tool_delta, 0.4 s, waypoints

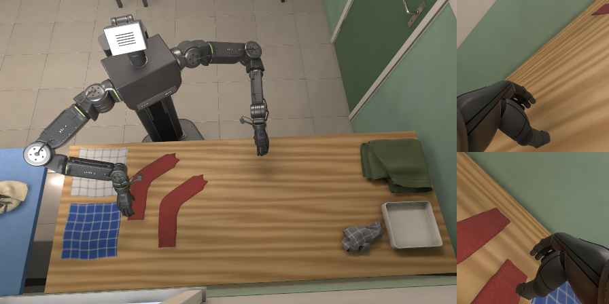R -438 1330 280, 1 100 -3, 5 -4 -100, 52, tips 12 7 105, 17 72 106, 3 72 105, -10 72 102, -23 73 92. L 146 1336 570, 1 99 -14, -20 14 97, 52, tips 13 -7 105, 17 -72 105, 3 -72 105, -11 -73 102, -23 -74 92. Base. Camera 2217, 0 92 38, 100 0 0

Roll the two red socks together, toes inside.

R499500501500500500500t500500500i500499500m500500500l499503499 L512502501500500503501t500500500i500500500m500501500r500500500l500501500 B500500500
